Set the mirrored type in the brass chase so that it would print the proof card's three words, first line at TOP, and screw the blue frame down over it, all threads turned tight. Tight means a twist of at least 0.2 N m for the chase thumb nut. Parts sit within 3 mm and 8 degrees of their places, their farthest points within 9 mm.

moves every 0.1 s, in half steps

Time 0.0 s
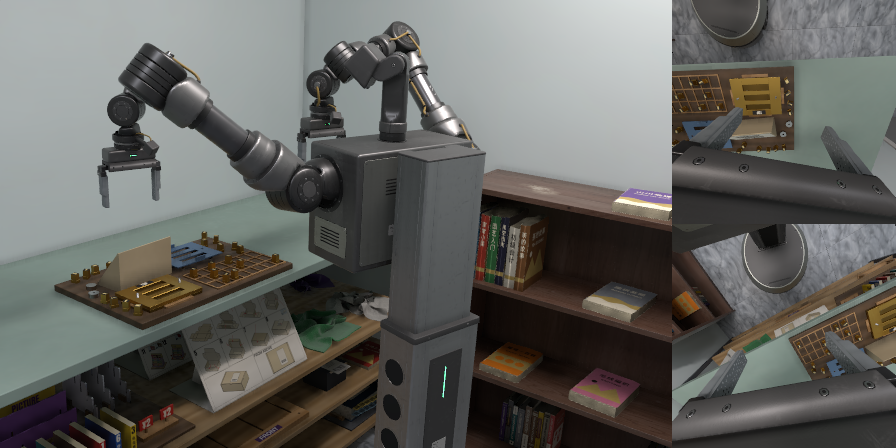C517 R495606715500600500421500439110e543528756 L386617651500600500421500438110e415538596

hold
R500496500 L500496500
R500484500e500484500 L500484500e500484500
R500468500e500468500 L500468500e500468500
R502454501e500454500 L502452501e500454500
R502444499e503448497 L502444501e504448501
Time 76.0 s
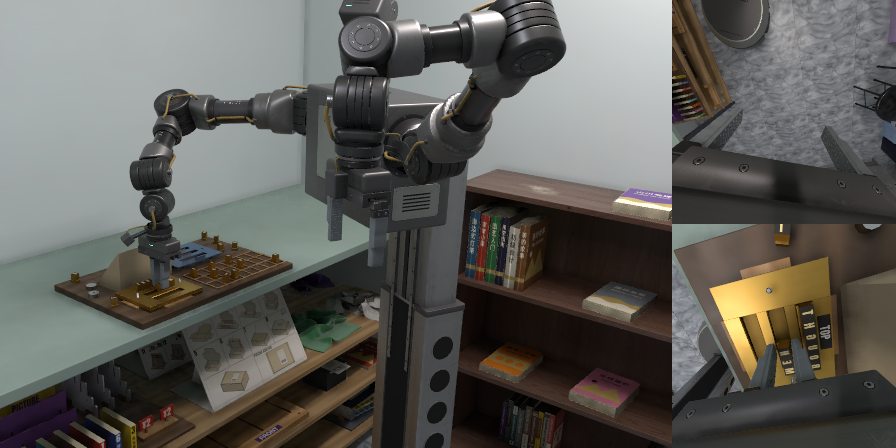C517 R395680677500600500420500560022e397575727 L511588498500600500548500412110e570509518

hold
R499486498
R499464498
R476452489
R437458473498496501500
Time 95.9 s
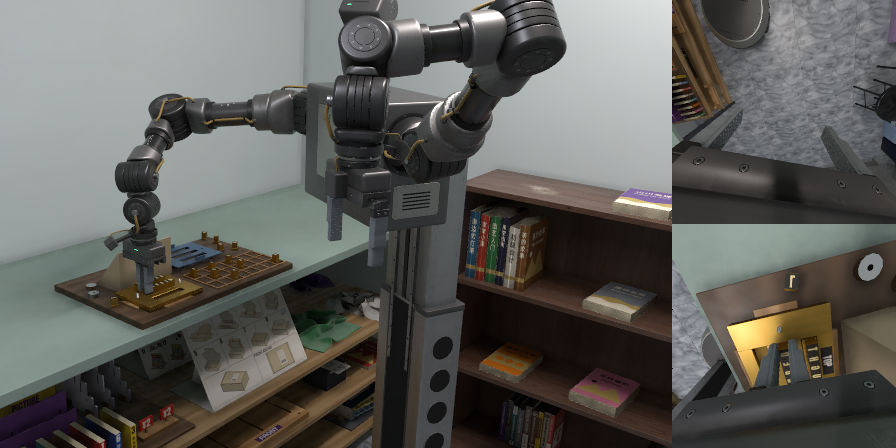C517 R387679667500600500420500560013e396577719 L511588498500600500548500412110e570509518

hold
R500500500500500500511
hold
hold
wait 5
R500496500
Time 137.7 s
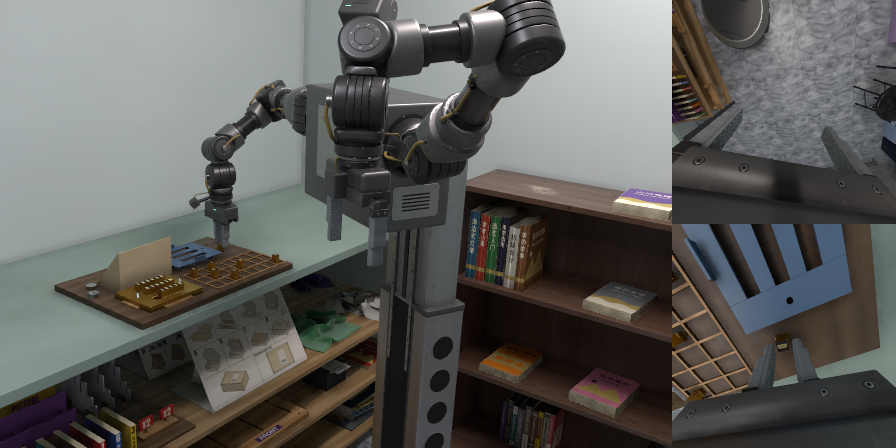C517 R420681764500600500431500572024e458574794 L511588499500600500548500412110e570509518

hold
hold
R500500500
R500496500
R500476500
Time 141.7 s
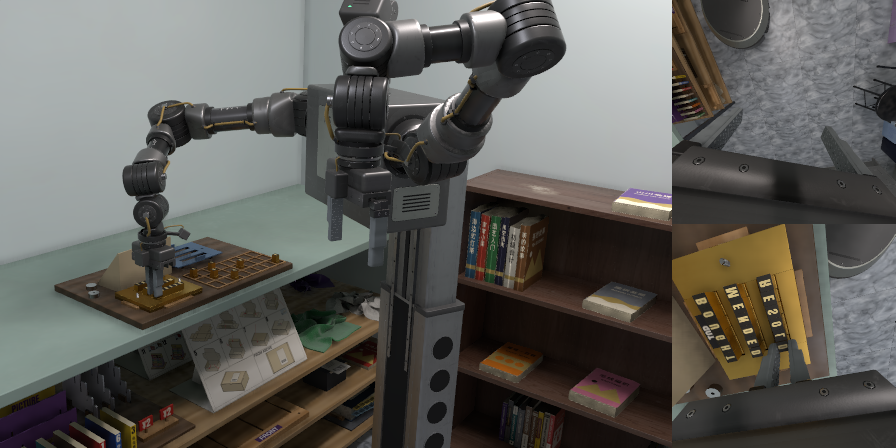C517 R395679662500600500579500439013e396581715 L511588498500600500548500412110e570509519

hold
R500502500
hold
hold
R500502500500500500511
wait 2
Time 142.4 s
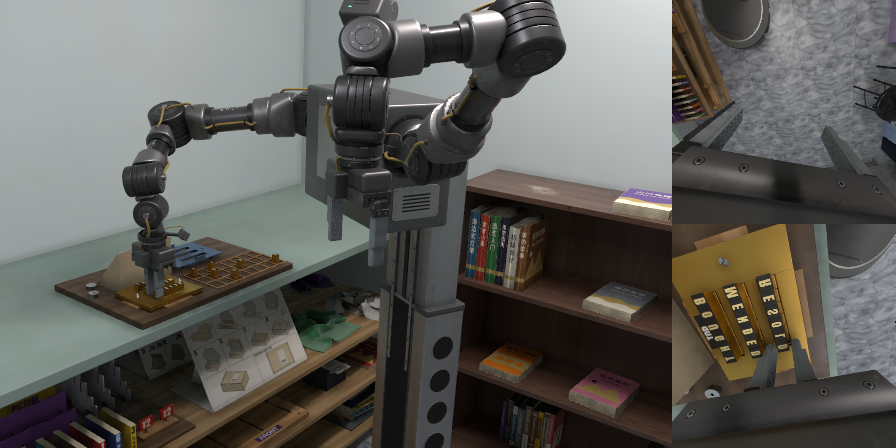C517 R395680662500600500579500439024e396581715 L511588499500600500548500412110e570509519

hold
R500486500
R500460500
R509444526
R527450569500498500500
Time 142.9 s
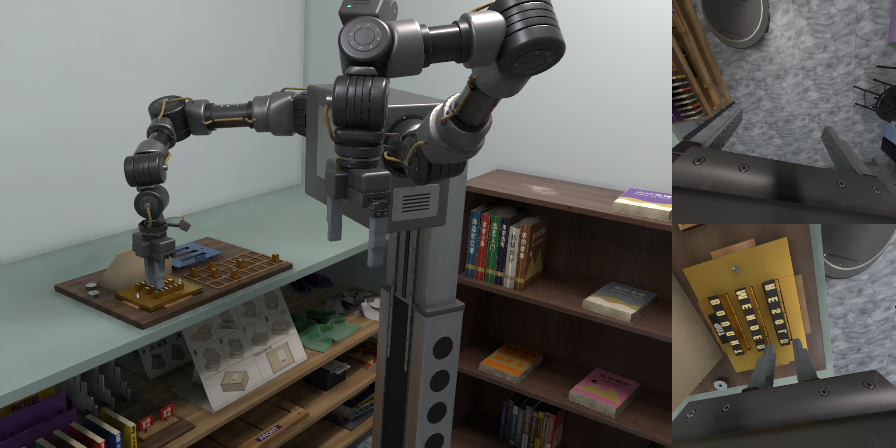C517 R395674663500600500579500439024e396578718 L511588498500600500548500412110e570509519

R542470609500498500540e523474611
R549486630500496500540e535484621
R553496637500496500540e547488629
R553500635501496498540e559500629
R552500633501496498540e572498635
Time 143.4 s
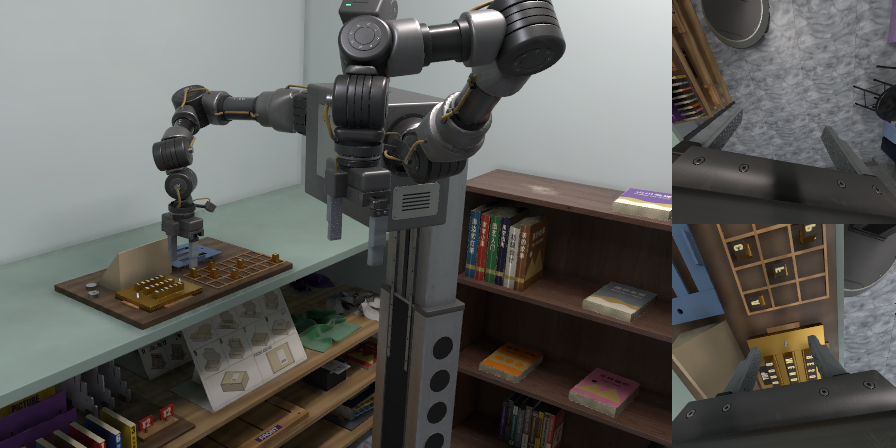C517 R408670696500600500581500442065e405574747 L511588499500600500548500412110e570509518

R549500634500494500535e587496633
R534500636500494500500
R508500638
R474502634502496499500
R442502624502496501500
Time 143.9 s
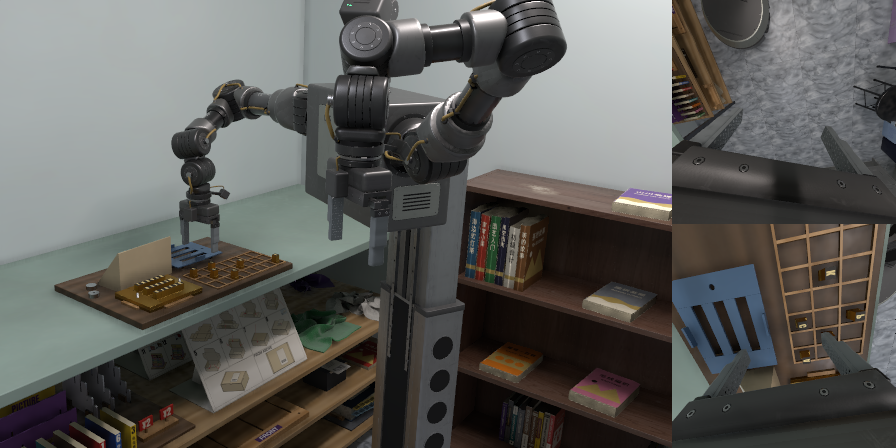C517 R410670729500600500584500445100e428573777 L511588499500600500548500412110e570509518

R426508605500496500500
R428518585500496500500
R447524557
R470522529
R491514510
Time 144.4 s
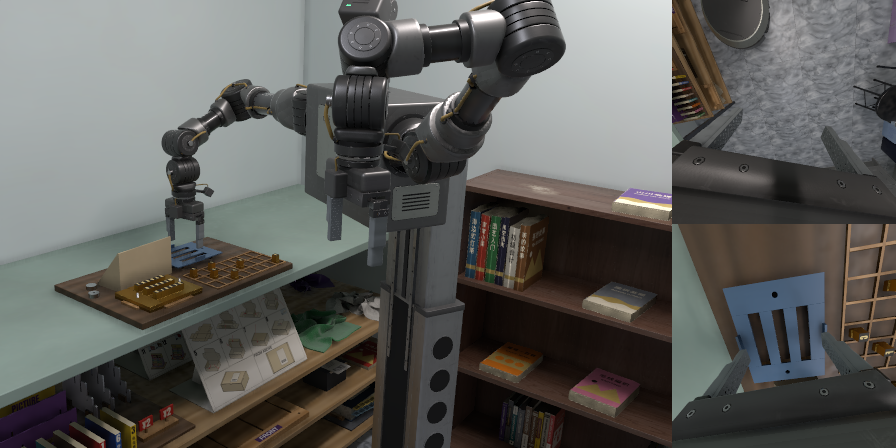C517 R397674744501600499585499447100e434573781 L511588499500600500548500412110e570509518

hold
hold
R501500498
hold
hold
hold
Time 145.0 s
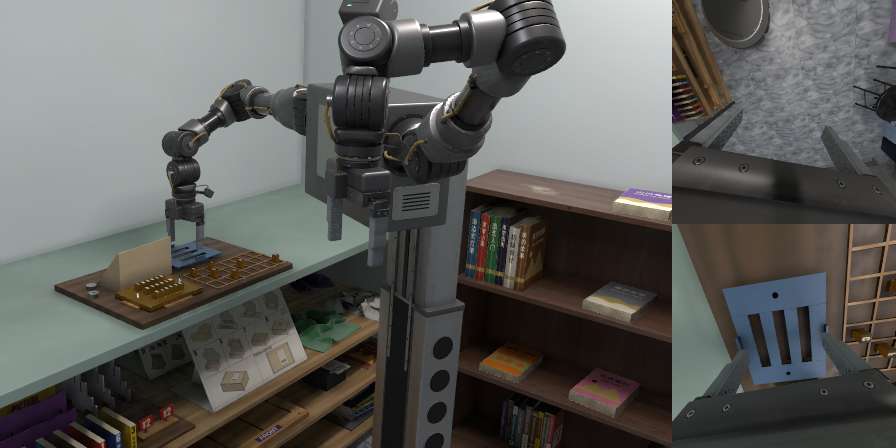C517 R397674744500600500585500447100e434573781 L511588499500600500548500412110e570509518

R496516499
R494530498500498500500
R496536501
R498528501
R500518500
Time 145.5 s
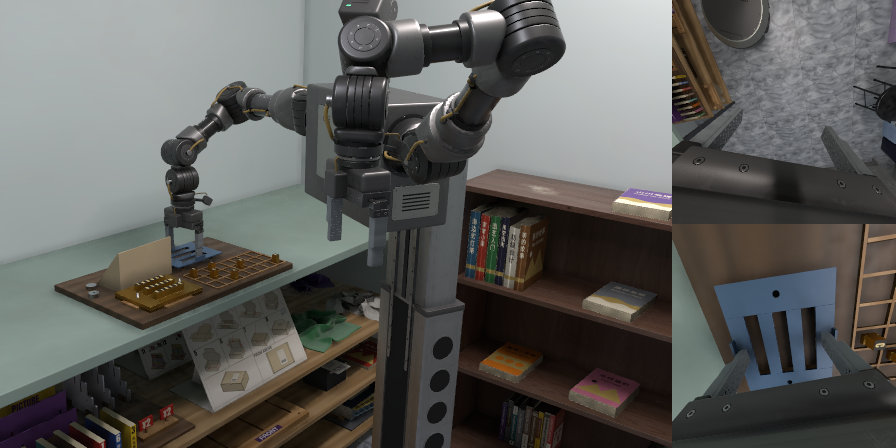C517 R396681744500600500585499448100e431574779 L511588499500600500548500412110e570509518

R500508500500500500510
hold
hold
hold
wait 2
R500498500
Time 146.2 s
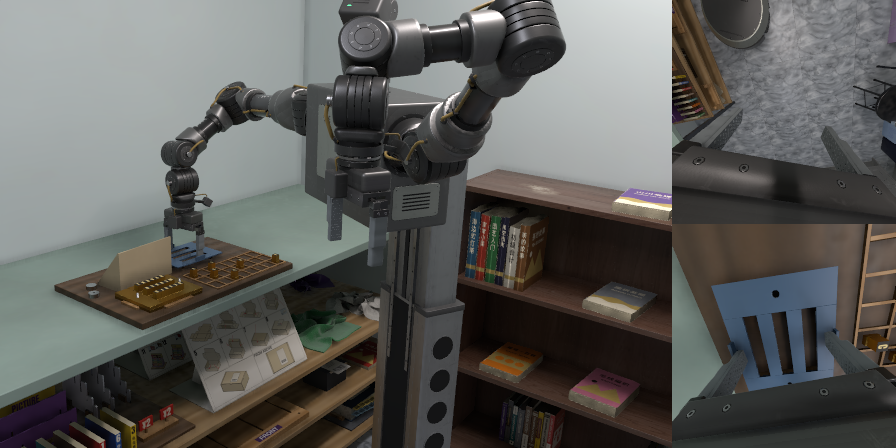C517 R396681744500600500585499448108e431575778 L511588499500600500548500412110e570509518

R500486500
R503472497
R516450488
R534438477
R558448461
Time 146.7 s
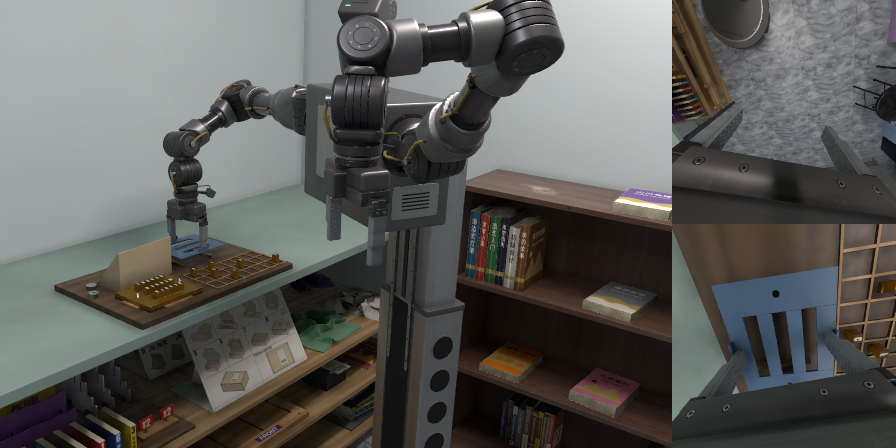C517 R400673741500600500585500448108e434573781 L511588499500600500548500412110e570509518

R574468447
R586486442
R587494439
R582498435
R573498430e454508465
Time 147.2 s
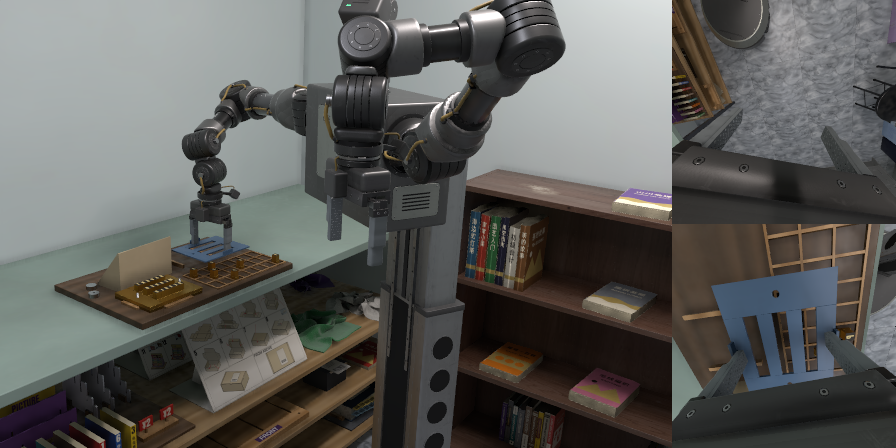C517 R420670727500600500585500448108e433573780 L511588499500600500548500412110e570509518

R548496416e428506441
R516494407e412506419
R478496406e413504409
R451498412
R437496416
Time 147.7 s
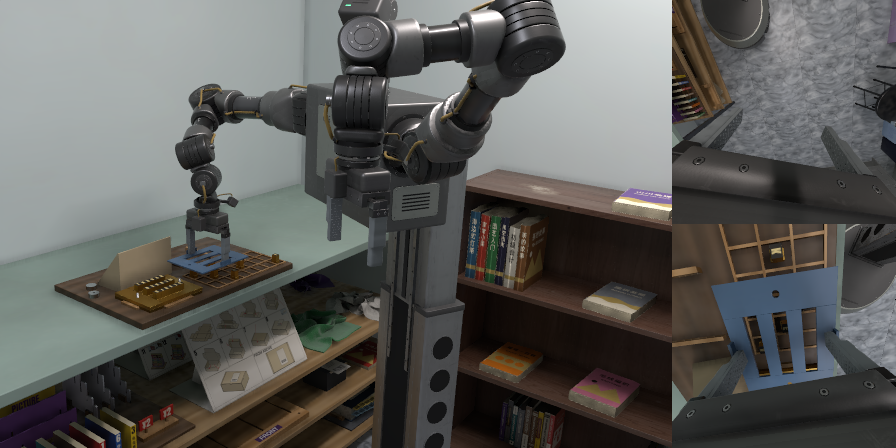C517 R419670706501600500585500448108e414575762 L511588498500600500548500412110e570509518

R434496420
R432496419
R434496420
R434496420e460492417
R434498422
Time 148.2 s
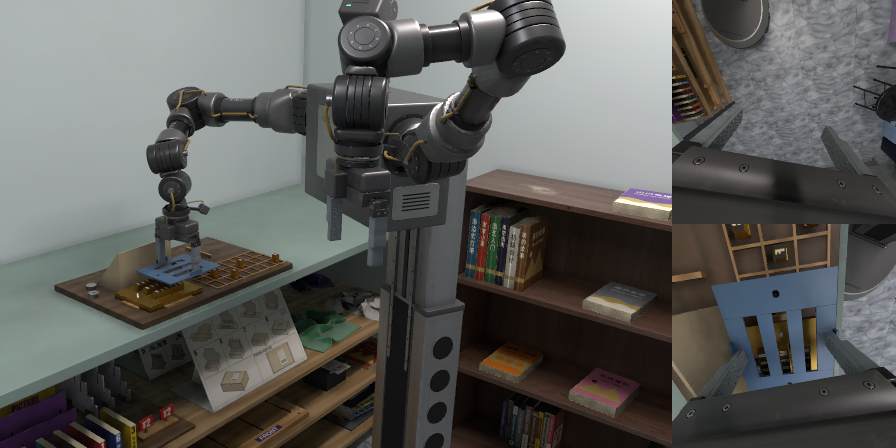C517 R404671688501600500585499448108e402575742 L511588499500600500548500412110e570509518

R440504430
R452512444499500502500
R471514464
R488510484
hold
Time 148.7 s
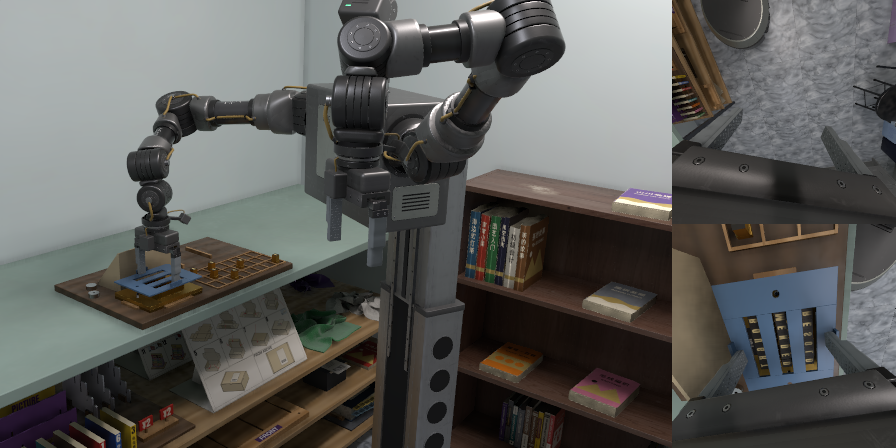C517 R394674676500600500585500448108e398576729 L511588498500600500548500412110e570509518

R500498500
hold
hold
hold
R502498501
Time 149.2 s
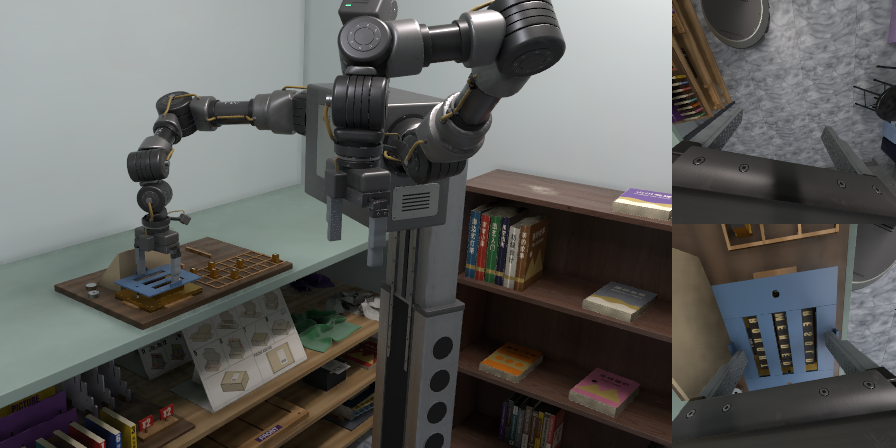C517 R394674676500600500585500448108e398577729 L511588498500600500548500412110e570509518

R502502501
R502506501502500499500
R500508500
R500506500
R502506501
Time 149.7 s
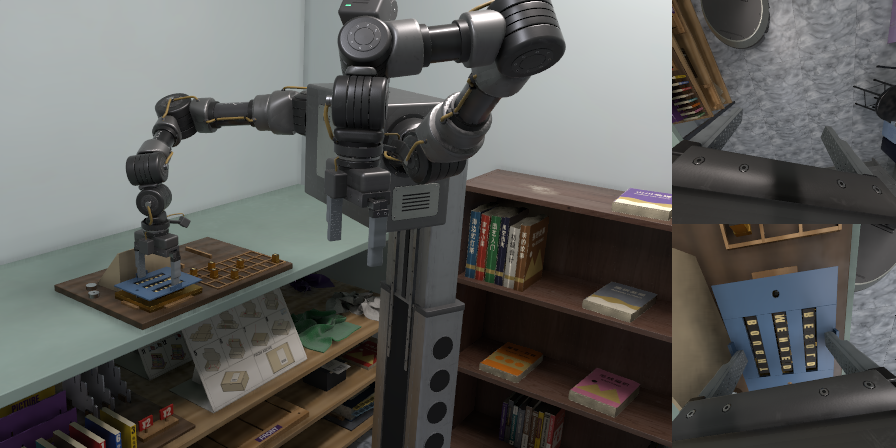C517 R394676676501600501585500448108e398578728 L511588498500600500548500412110e570509518

R502508501
R502508501
R500508500
R500508500
R500508500
